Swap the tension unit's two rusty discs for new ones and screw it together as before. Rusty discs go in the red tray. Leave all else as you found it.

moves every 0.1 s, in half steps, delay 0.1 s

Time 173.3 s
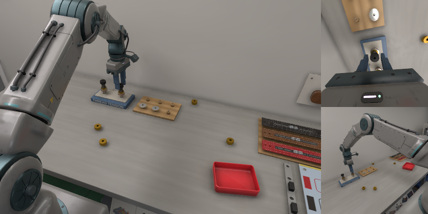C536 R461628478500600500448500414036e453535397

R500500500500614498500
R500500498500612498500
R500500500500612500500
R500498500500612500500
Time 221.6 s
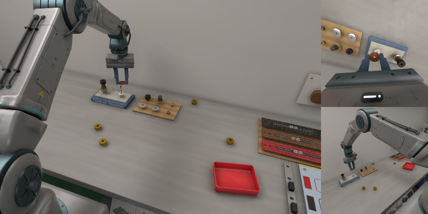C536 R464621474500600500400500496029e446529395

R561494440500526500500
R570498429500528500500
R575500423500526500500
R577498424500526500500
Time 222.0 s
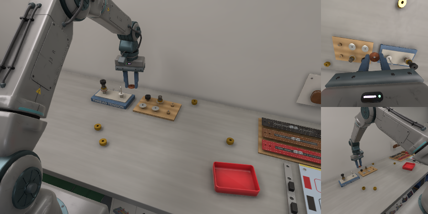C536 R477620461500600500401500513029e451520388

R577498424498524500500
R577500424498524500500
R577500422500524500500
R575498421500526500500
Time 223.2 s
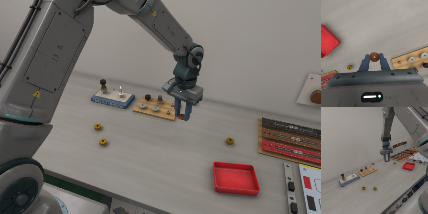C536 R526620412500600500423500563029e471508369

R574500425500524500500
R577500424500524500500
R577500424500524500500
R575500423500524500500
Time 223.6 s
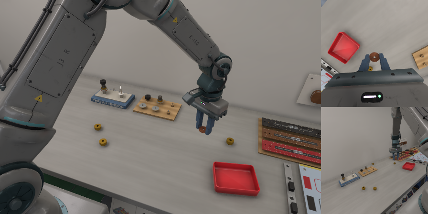C536 R541620397500600500434500575029e479509364

R572500427500526500500
R570502431500528500500
R563510438500526498500
R554520447500520498500
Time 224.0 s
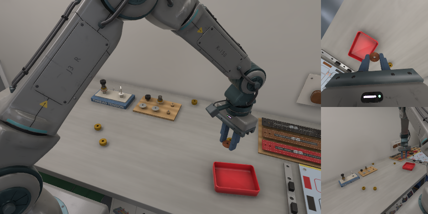C536 R559620379500600500452500588029e489512359

R541536458498512500500
R529546469
R516540482
R507526493
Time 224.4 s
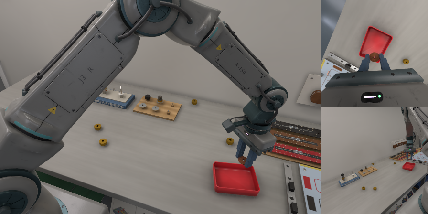C536 R568627370500600499461500592029e497518357

R502512498
R500506502
hold
hold
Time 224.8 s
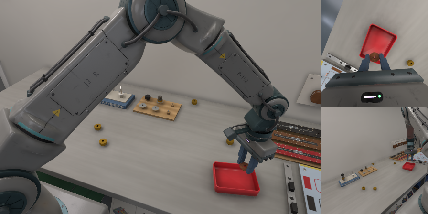C536 R569631369500600500461500592029e499520357

R498500500
hold
R500500500
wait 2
R500508500
R502518500
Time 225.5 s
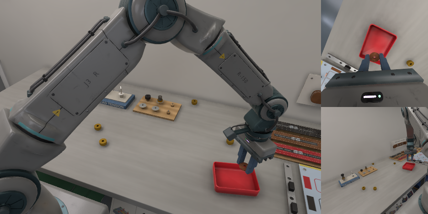C536 R569631369500600500461500592029e499520357

R506536501
R506548499
R504554498e519534510
R502550500e515530510
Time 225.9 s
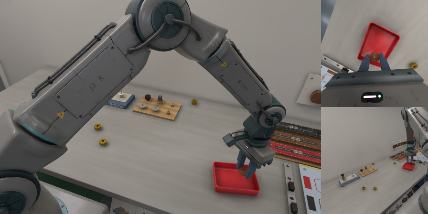C536 R570638369500600499461500592029e502525358

R500538500e512522505
R500522498e508512503
R500512500e504506500
Re502504500
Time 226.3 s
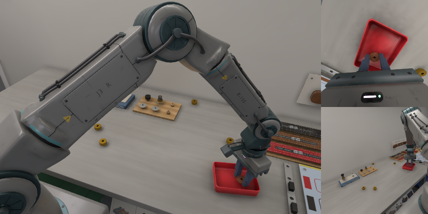C536 R570646369500600500461500592029e505530360

R500504500
R500500500
hold
hold
R500500500500500500510
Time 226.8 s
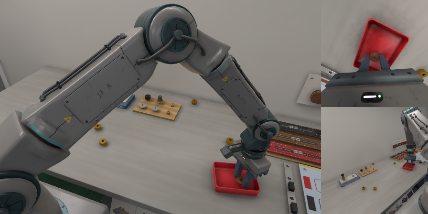C536 R570647369500600500461500592029e505530360

R500500500500500500509
hold
hold
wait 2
R500490500
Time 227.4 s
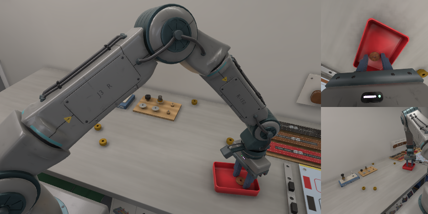C536 R570647369500600500461500592038e505530360

R500476500
R500452500
R498432502
R489414511
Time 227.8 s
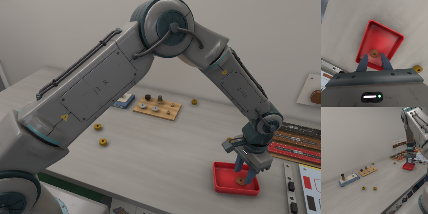C536 R570640369500600500461500592038e503527359

R480408522500498500500
R468422537500492500500
R459446548500486500500
R450470557500476502500
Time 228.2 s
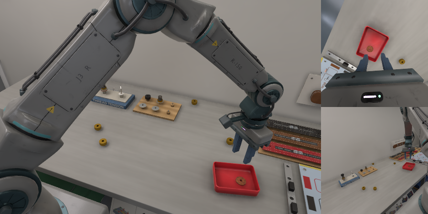C536 R565623375501600500457500590038e494517358

R443486562500468502500
R438496572500466500500
R429500579500468500500
R427500585500470500500
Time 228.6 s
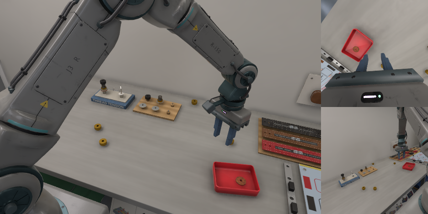C536 R552620389500600500438500579038e486512361

R427500585500470500500e458494532
R427500583500470500500e461496530
R425500582500468502503e463500526
R427500583500468502500
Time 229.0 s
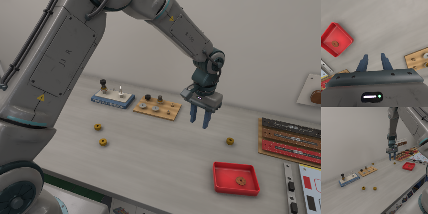C536 R536620407500600500422501563039e477510367

R427500585500470500500
R427500585502470500500
R427500583502470500500
R427500583500470500500
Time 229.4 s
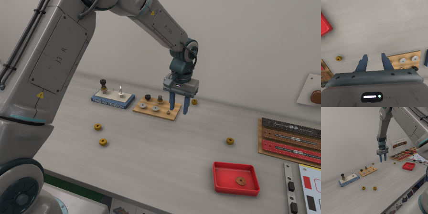C536 R522620423500600500411500545041e470511373

R427502585500468500500
R425502584500468500500
R429500581500470500500
R431502577500468500500
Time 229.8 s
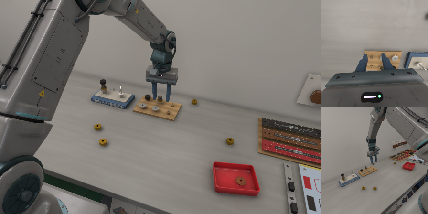C536 R504620443500600500402500521041e464515379

R438506570500466500500
R445516561500470500500
R454528553502478502500
R463546542
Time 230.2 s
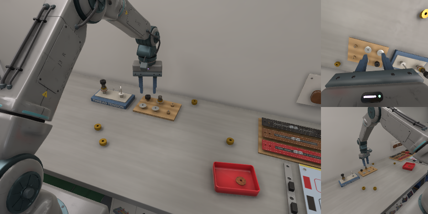C536 R492621456501600500400501500041e459521386

R475558529
R484550516500500500500
R495532506
R500516500
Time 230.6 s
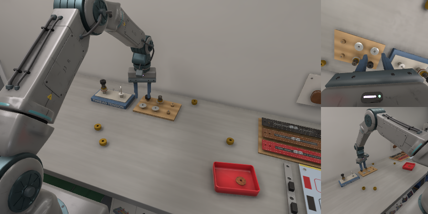C536 R486633463500600500400500495041e458529392

hold
R500502500
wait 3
R500500500
hold
hold
R500508500
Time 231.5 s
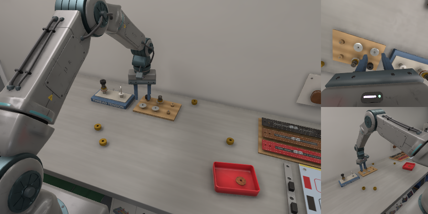C536 R486634463500600500400500495041e459531393

R500518500
R500530500
R500538500
R500532500
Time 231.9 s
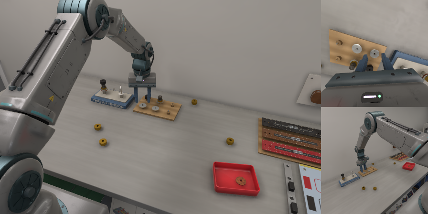C536 R486639463500600500400500495041e459533394

R500522500
R500512500
hold
R500502500
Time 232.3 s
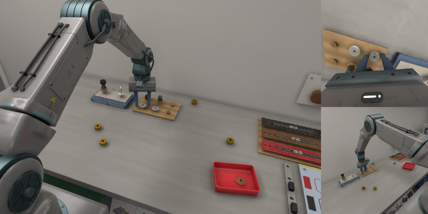C536 R486643463500600500400500495041e460536395

R500502498500500498482
hold
R500500500
hold
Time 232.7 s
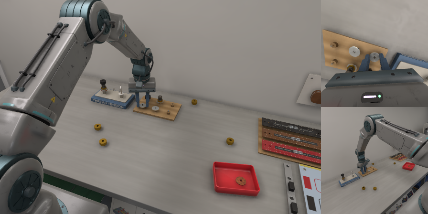C536 R486644463500600500400500495029e459536396

hold
hold
R500488500
R500476500
R500454500
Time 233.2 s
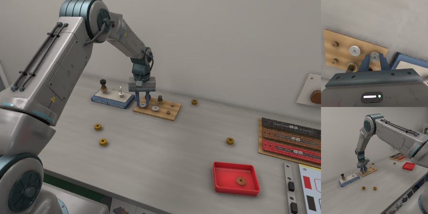C536 R486642463501600500400501495029e459535395

R498434502
R491412505
R483400508
R468400519e471464485
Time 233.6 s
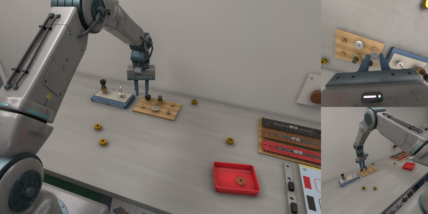C536 R485627464501600500400501495029e458528392

R453412527e466478494
R431442541e463498506
R417476547e462518518
R421502544e463528524
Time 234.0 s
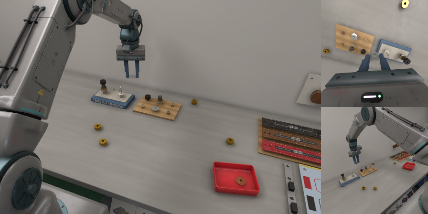C536 R473611471501600500400501495029e451523390

R436514535
R461518522
R481516512
R494512503
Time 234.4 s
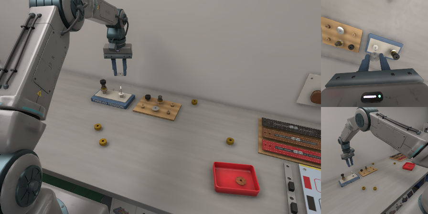C536 R461613477501600500400501495029e445529395

hold
R500502500
hold
hold
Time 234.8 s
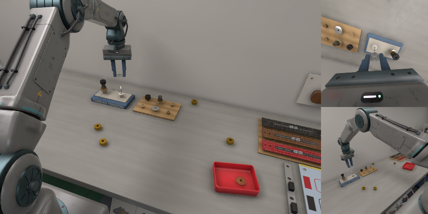C536 R461615478500600500400500495029e444530395

hold
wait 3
R500510498
R500520498
R500536498
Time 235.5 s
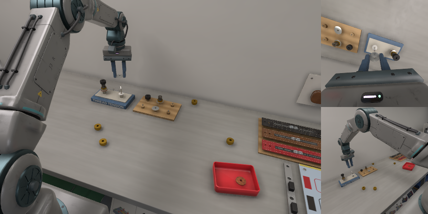C536 R461616477500600500400500495029e444530395

R502546498
R502544498
R500530500
R500516500
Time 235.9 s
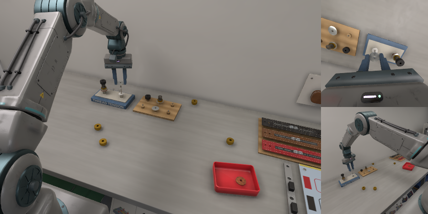C536 R461625477500600500400500495029e445533397

R500508500
hold
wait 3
R500500500
R500504500
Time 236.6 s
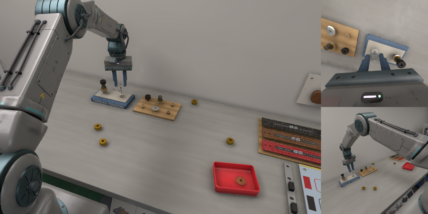C536 R461626477500600500400500495029e445534398

R500508500
R500510500
R500510500
R500512500
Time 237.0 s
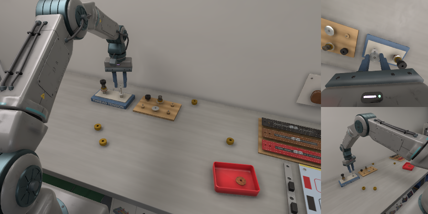C536 R461628477500600500400500495029e445535398

R500512500
R500512500
R500510500
R500510498
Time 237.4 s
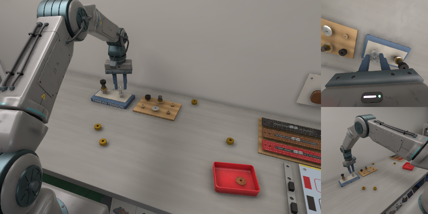C536 R461630477500600500400500495029e445536399

R500512498
R500512500
R500510500
R500510500
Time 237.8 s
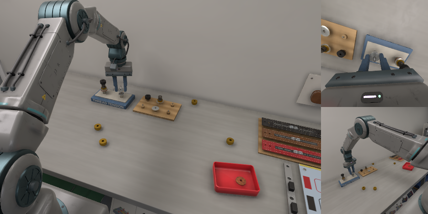C536 R461633477500600500400500495029e445537399

R500510500
R500512500
R500510500
R500510500
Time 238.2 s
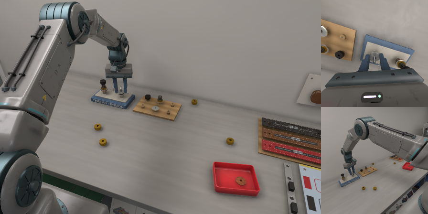C536 R461636477500600500400500495029e445538400

R500510500
hold
R500502498
hold
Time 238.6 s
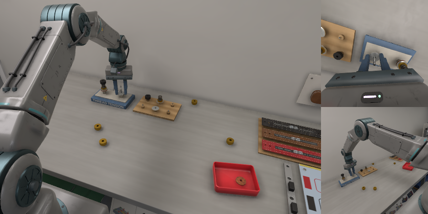C536 R461637477500600500400500495029e445540400

hold
R500500500500500500513
hold
hold
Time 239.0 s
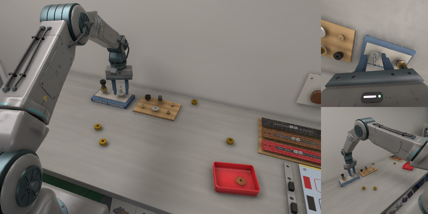C536 R461637477500600500400500495042e445539400

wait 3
R500490500
R500480500
R500464500
R502452500
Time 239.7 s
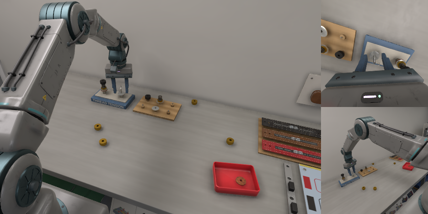C536 R461635477500600500400500495042e445538400

R506442501
R514444498
R543454495
R575470492
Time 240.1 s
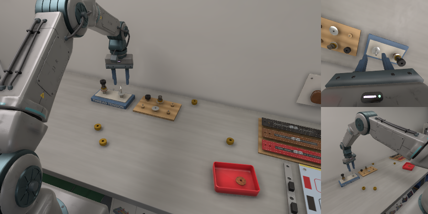C536 R463623477500600500400500495042e445533397

R596484490
R600494489
R600500489
R600506489
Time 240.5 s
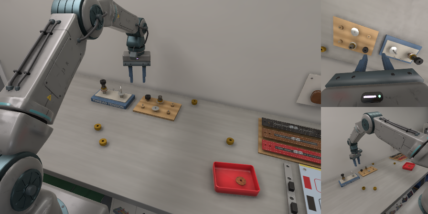C536 R483620475500600500400500495042e455533395

R596520490
R585536491
R559548494
R533550495
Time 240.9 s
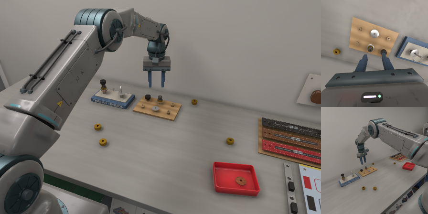C536 R503625473500600500400500495042e466541396

R512538497
R504524498500500500500
R502512500
hold
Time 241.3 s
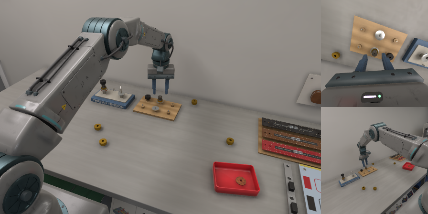C536 R505632472500600500400500495042e469546397

R500502500
hold
hold
hold
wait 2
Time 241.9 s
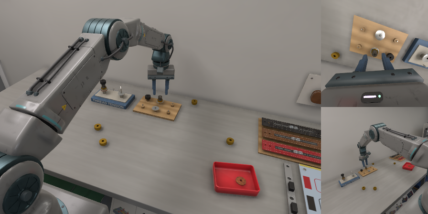C536 R505633472500600500400500495042e470546397

hold
R500508500
R500520500
R500534500
R500540500
R500536500
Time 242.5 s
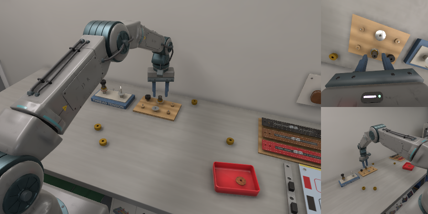C536 R505637472500600500400500495042e470549398

R500526500
R500514500
R500506500
hold
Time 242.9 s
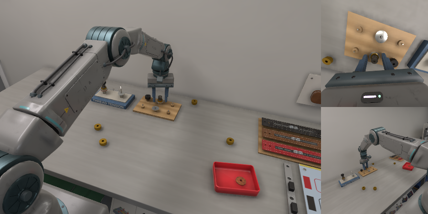C536 R505643472500600500400500495042e470552398

hold
R500500500500500500481
hold
hold
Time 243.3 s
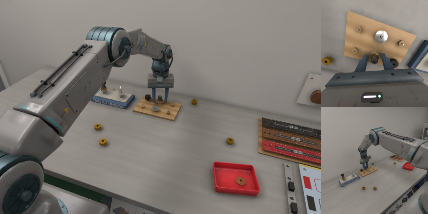C536 R505643472500600500400500495042e470552399

hold
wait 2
R500492500
R500480500
R500460500
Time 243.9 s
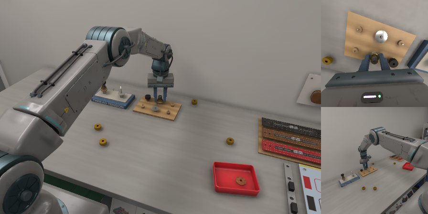C536 R505642472500600500400500495029e470552398

R498444500
R492424499
R486410502
R474406503
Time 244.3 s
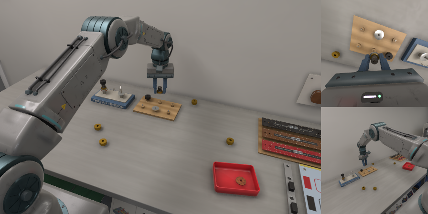C536 R505631472500600500400500495029e469545397

R457412505
R435432507
R415454509e448460496
R404476510e442468500
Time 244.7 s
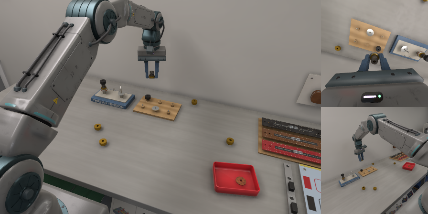C536 R493612474500600500400500495029e463535394

R400492511
R402502512
R406506510
R423510508
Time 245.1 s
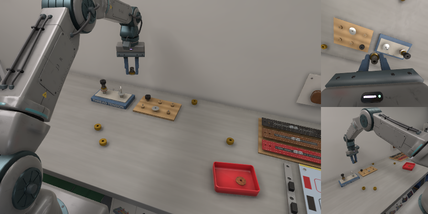C536 R475610476500600500400500495029e451529394

R441514506
R465516504
R484514502
R496510500
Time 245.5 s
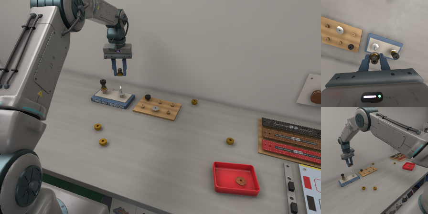C536 R461614477500600500400500495029e445529395

R500504500
hold
R500500500
hold
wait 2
